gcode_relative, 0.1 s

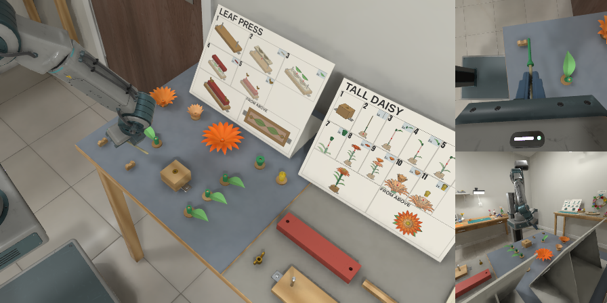R 465 -30 900, -4 51 -86, 100 7 0, 5. Camera 174 -798 1793, 41 47 -78, 76 -65 0

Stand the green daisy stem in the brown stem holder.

G91 G1 X3.9 Y-8.9 Z4.7 A-3.9 B-0.2 C-0.4 S0.0
